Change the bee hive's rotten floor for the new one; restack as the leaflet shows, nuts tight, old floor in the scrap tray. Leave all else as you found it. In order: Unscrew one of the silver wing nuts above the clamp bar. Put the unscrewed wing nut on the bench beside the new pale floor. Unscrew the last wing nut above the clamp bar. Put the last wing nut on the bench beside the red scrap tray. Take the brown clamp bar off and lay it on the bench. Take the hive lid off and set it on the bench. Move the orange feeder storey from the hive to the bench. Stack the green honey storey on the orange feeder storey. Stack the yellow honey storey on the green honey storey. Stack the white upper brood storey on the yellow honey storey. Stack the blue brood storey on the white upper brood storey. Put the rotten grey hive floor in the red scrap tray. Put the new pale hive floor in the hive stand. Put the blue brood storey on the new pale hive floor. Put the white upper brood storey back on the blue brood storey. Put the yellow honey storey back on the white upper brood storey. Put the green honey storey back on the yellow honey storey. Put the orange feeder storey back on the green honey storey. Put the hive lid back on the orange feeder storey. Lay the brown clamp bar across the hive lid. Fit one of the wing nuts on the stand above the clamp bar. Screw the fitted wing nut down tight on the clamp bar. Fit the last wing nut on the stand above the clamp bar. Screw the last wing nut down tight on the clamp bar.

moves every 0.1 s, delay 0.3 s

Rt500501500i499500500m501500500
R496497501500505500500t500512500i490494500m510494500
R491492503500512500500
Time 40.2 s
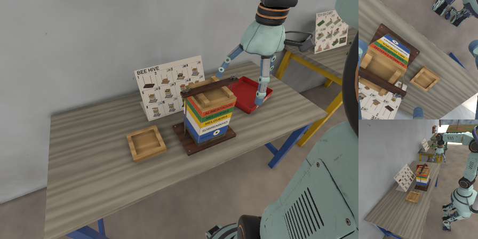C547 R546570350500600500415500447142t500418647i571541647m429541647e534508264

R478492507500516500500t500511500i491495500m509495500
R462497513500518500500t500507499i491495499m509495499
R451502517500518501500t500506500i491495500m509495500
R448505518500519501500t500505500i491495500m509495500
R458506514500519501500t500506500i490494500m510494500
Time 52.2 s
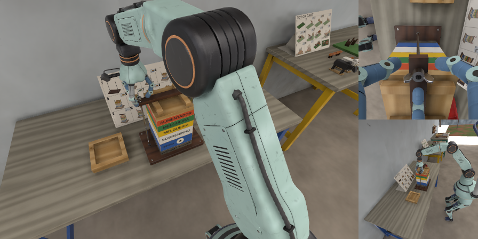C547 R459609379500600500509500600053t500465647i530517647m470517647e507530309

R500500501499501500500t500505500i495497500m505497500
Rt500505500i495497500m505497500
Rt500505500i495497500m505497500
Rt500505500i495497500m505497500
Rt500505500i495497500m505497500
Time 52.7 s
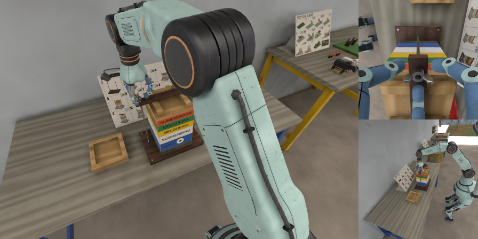C547 R459609380500600499510501600038t500473647i523513647m477513647e507530309

Rt500505500i495497500m505497500
Rt500505500i495497500m505497500
Rt500505500i495497500m505497500
Rt500505500i495497500m505497500
Rt500505500i495497499m501500499
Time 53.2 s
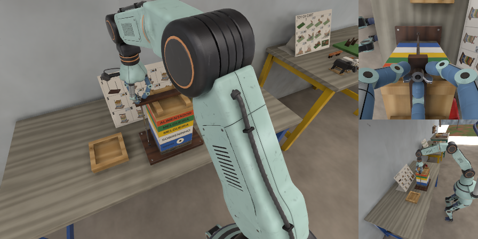C547 R459609380500600499510501600022t500480647i516509647m484509647e507530309

R500500500t500505500i495497500m500500499
Rt500506500i499499500
Rt500503499i496498498m506496498
R500500500500497500500t500507496i490494494m513492494
R500500500500481500500t500511493i483490489m519489490
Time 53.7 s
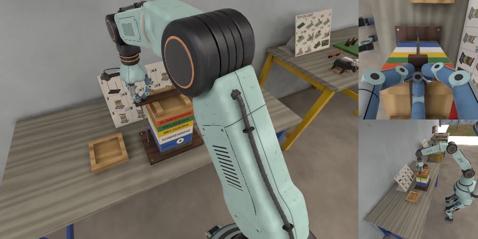C547 R459609380500600499510501600015t500486648i512507648m484509647e507530309

R501500500500465500500i485491491m516491491
R501499499501457501500t500509495i489493493m513493493
R501499499501455501500
R501499500500455500500t500510495i488492492m514492492
R501498500500456499500t500512494i486491491m516491491
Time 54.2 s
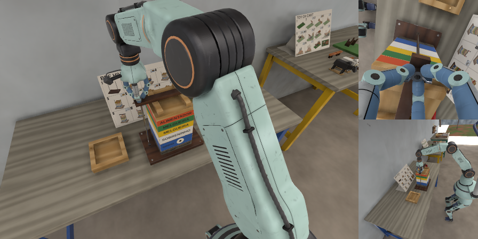C547 R459609380500600500466500594012t500486646i510507647m486508647e508530309

R501498500500456500500t500513493i484490490m517490490
R501498500500455500500
R501498501500455500500
R501498501501455500500
R501498501501455500500
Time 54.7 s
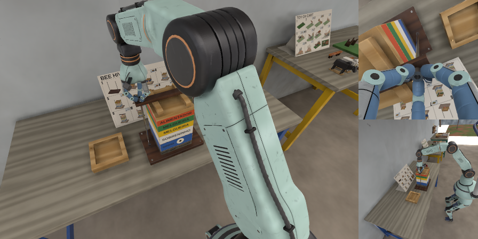C547 R460609379500600499407500537012t500486646i511506646m487508647e508530309

R501498501500455500500
R501500501500456500500
R500500500500458500500
R500495500500474500500
R499489499501491500500m516489491
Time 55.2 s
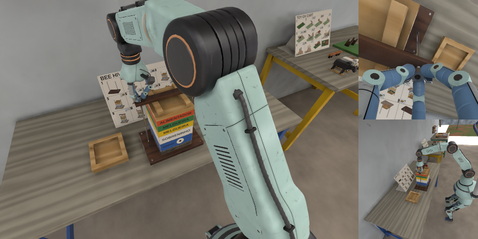C547 R460609380500600500411499455012t500486646i511506646m487509647e508530309

R497485492t500511495i486492492m513490492
R493487483500499500500t500509496i489493493m511491494
R488496471500498500500
R484510463500497499500
R484528461500496500500i490493494
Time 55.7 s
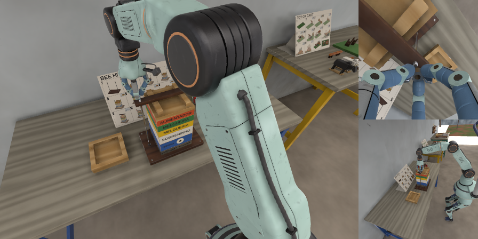C547 R458603376500600500424500435012t500486646i511506646m487508647e508527306

R486545465499496500500
R489554470499496500500t500511494i488493493m514491492
R490558475500496500500t500512494i487492492m515490491
R492559478500496500500t500514493i485491491m517490490
R493559481500496501500t500513493
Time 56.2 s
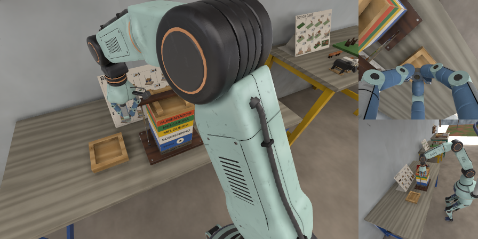C547 R451621357500600500429500430012t500486647i510506646m486508647e506525299

R493560483500496501500
R493561486500496500500
R494562488500496500500
R495562489500495501500
R495560491500494501500
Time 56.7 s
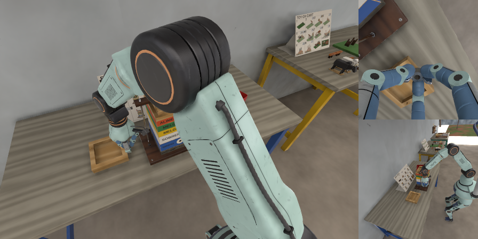C547 R446654347501600500435500424012t500486646i510506646m486508647e495534304

R496558493500495500500
R497547496501496500500
R498534498
R500518499500499501500
R500506500
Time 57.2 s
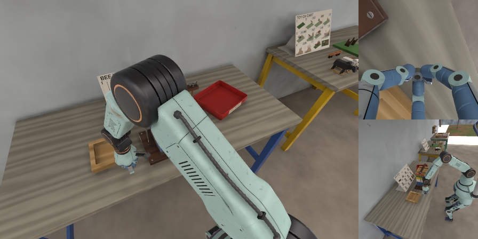C547 R444685343501600500442500419012t500486646i510506646m486508647e483551312

Rt500509495i491492494m512492493
hold
hold
Ri490494495
R501501500
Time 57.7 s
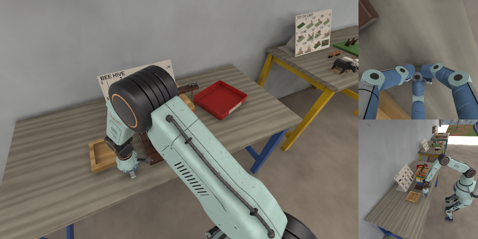C547 R444690342500600500443500418012t500485646i511506646m486508647e481554313

R501503499
R500505499
R500506499
R500506500501500500500
R500506500
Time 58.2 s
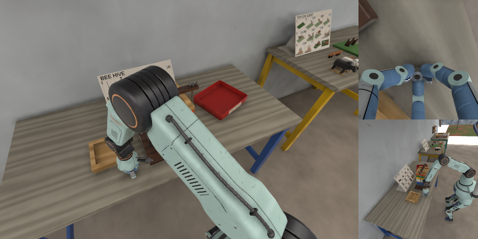C547 R444691342500600500443500418012t500485646i511506647m487508647e481555313

R500500500500500500500t500511495i489493493m511491493
Ri488493493m512491493
hold
Ri489493493
hold
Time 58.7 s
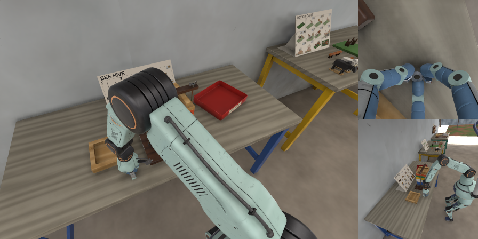C547 R444692342500600500443500418012t500485646i511505646m486507646e481556313

hold
Rt500510496i491494495m510493495
Rt500504498i497498498m504497498
R499500500t500499500i501500500m499500500
Rt500497500i502502500m497501500
